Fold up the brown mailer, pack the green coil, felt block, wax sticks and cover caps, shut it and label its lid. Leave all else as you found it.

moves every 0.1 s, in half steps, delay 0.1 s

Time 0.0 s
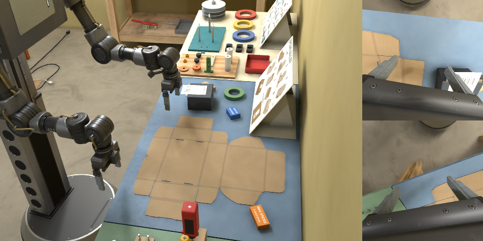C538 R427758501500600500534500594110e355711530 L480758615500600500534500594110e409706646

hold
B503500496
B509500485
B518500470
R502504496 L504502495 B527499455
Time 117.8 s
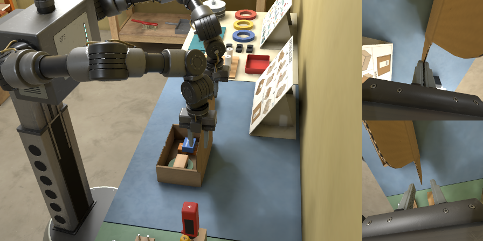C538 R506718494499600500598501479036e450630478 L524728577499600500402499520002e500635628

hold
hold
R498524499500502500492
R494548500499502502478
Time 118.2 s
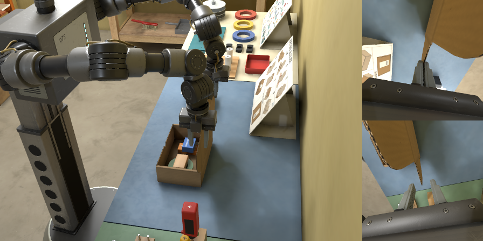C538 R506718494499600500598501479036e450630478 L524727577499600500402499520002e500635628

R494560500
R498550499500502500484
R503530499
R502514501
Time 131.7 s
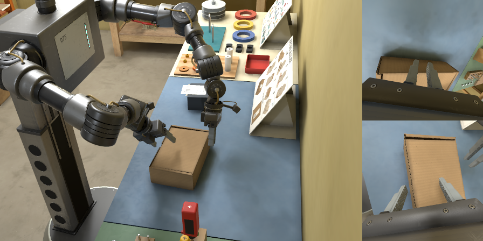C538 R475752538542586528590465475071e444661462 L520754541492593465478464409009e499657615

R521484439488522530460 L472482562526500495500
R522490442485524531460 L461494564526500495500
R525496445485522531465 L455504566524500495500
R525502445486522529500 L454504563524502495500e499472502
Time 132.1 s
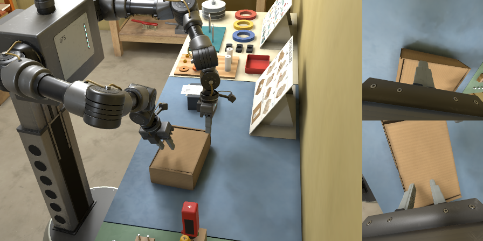C538 R479750526527595516591480463020e446652465 L514751553496598481477480405000e500650618

R524508443489522528500 L453506563526500495500
R522514442488522530500 L452504558526500495500
R522516442488522530500 L452506558519500497500
R523514449487520527500 L455506557512500498500
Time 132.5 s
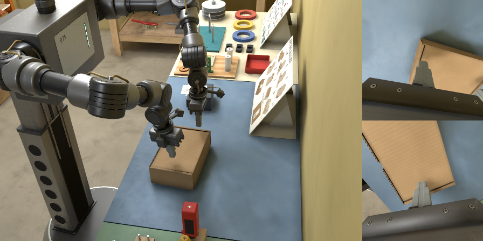C538 R484751515510599505587494451000e449650469 L505751564499600496476496403000e500647618

R516508467491514518500 L472504542
L486502518503500499500
L497500503
hold
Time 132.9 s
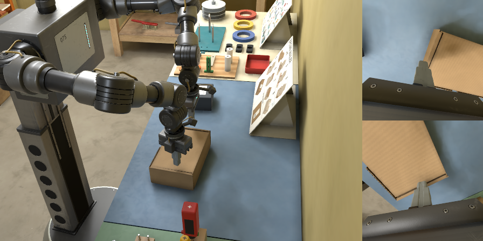C538 R487753510499600500583501445000e451651472 L501752572500600499477499403000e500646621

hold
hold
hold
R497498501 L502500501
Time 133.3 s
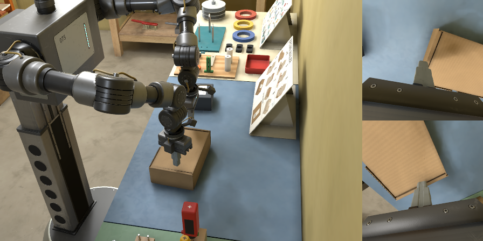C538 R486753510500600500583500445000e451651472 L500752571500600500477500403000e500646621

R496498500 L502500501
L500500500
hold
hold
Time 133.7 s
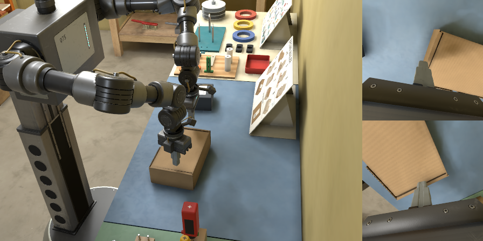C538 R486753510500600500583500445000e450651472 L501752571500600500477500403000e500646621

R479514493 L495518487
R461530484 L488532476
R463538485 L488538476
R485532489 L495530487
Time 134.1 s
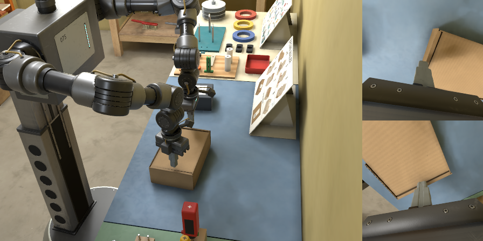C538 R481756508500600500583500445000e449653469 L499756569500600500477500403000e499650617

R498528499 L499528497
R499528502 L500530504
R499530502 L500534504
R500528500 L501532503
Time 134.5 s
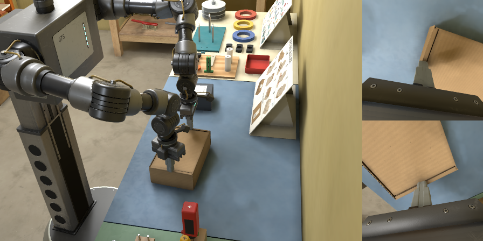C538 R480758508501600500583499445000e449655469 L499758567501600499477499403000e499652616

R500508500 L501512503
R500484500 L500486504
R500456500e495460496 L501460503e500458504
R504434502 L501434509500500500532
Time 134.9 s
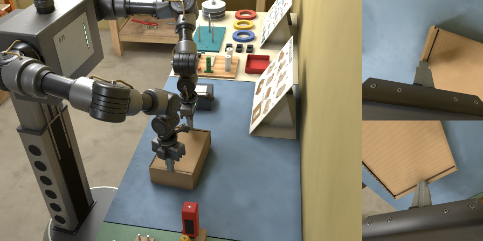C538 R480758508500600500583500445000e449654468 L499758568500600500476500403000e500652617

R516432504 L505430552494498498500
R534444506 L513442600484492498500
R553454507 L525456629466480494500
R559460509 L526464632447470491500
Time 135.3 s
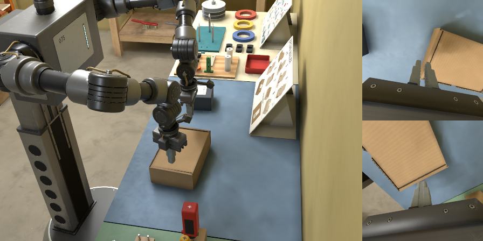C538 R483746507500600500583500445000e449645469 L500746576502600496478496402018e501642630

R538472507 L517466626439464490500e439520778
L502466620437462489500e399536766
R497496497 L487472616437462489500e361556752
L477480614438464487500
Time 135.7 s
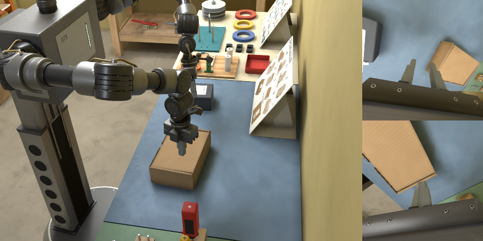C538 R491741509499600500583500445000e450642473 L504738603514589457501457410032e485647693

L471488618438464487500
L460500624434462488500
L450504622434460488500
L445504612438462487500
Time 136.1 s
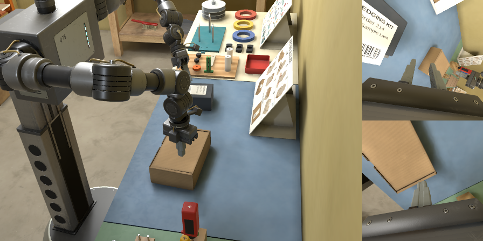C538 R491741509499600500583500445000e450642473 L499736623531567433514427433032e456657719

L446508599443466487500
L455518583451470488500
L463530574454474490500e546546478
L466538566458476491500e567580463
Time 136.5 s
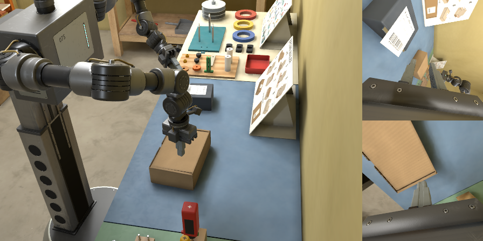C538 R491740508500600500583500445000e450642473 L488738644555533423520406473032e441662726

L474564548466482493500e570620447
L486592523474488494500e547648439
L497592503483492495500e518634447
L498558495
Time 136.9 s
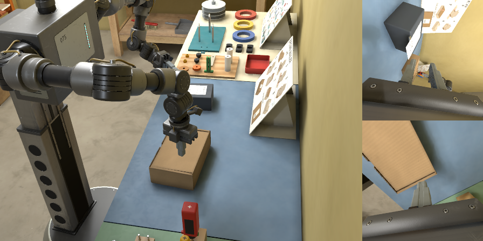C538 R491740509500600500583500445000e450642473 L485748653564517425518402493032e450678719

L498522495
hold
hold
hold
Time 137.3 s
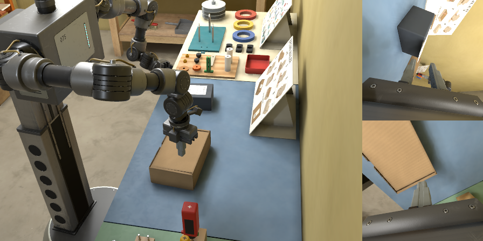C538 R491741509500600500583500445000e450642473 L485755653566513426517401497032e449688716

hold
L499502497
R499500497
hold
L499500497
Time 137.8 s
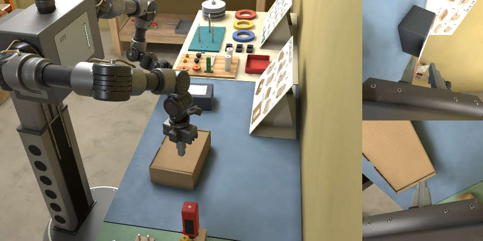C538 R491741509500600500583500445000e450642473 L485756653566513426517401497032e449689715

hold
hold
L522508479e502506496
L542514457499500502494e506514492
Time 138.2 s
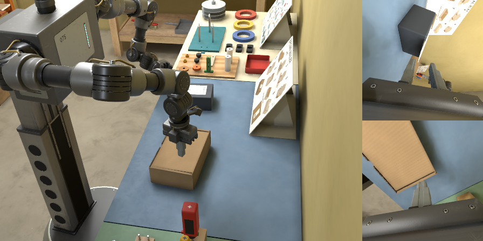C538 R491741508500600500583500445000e450642473 L485756652566513426517401497032e449689715

L550514447e506516490
L539510458499500502482e503512493
L523504475e499506497
L509502489500500500486e496504500
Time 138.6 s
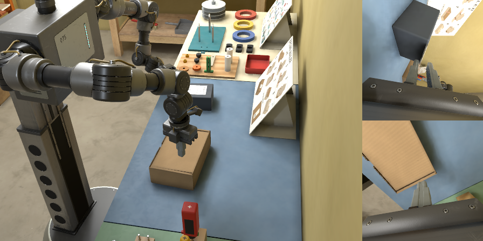C538 R491741508500600500583500445000e450642473 L492758644565513426517402498014e450691714

L502500496
hold
hold
L501500498
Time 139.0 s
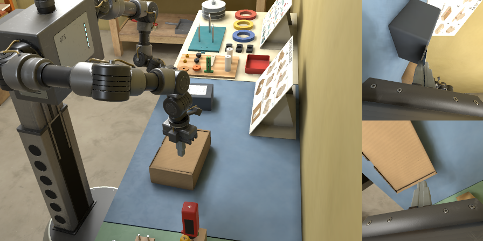C538 R491740508500600500583500445000e450642473 L494758643566513426517401498000e450692714

L498488499
L496472500
L493448501
L489432495
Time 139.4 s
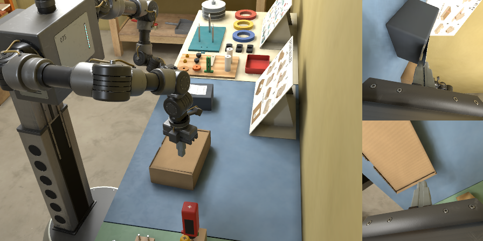C538 R491741508500600500583500445000e450642473 L493755643566513426517402498000e449687716

L480422464500502500500
L474424427500504500500
L477442389500506500500
L484468370500508500500
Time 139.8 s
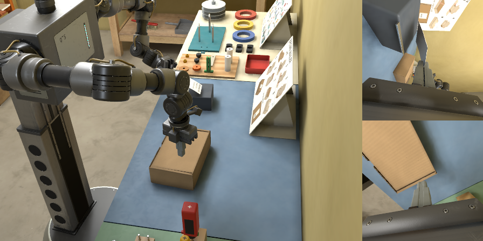C538 R491741508500600500583500445000e450642473 L489741634565514425518402497000e449681719

L491488360500508500500e548564446
L494496361500508500500e554574432
L494498361500506500500e554578423
L494500361500506500500e549580412
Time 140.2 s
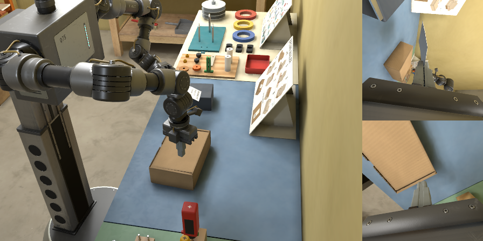C538 R491741508500600500583500445000e450642473 L488738608561514422517402497000e458694707

L493500361500506500500e546578404
L494500361500506500500e543572396
L493502359500506500500e538570388
L491504360500506500500e534564382
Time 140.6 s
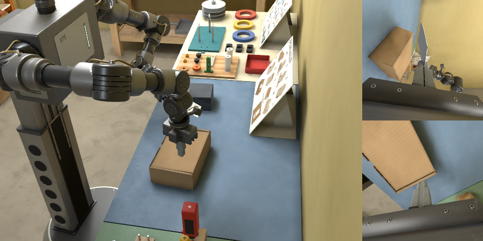C538 R491741508500600500583500445000e450642473 L487738584559513420517402496000e464705693

L487510363500506500500e525560381
L483514363500506500500e518554378
L480524366500506500500e507550378
L478528376502506501500e500542385
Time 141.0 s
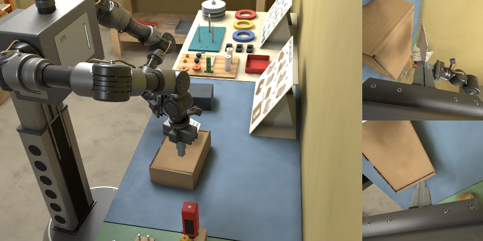C538 R491741508500600500583500445000e450642473 L484741554555513417517402496000e470720664

L482520417e497526423
hold
L498502499500500500500
hold
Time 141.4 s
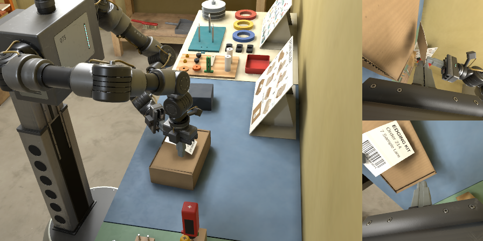C538 R491741508500600500583500445000e450642473 L481744540553514416517402495000e469723653

hold
hold
hold
hold
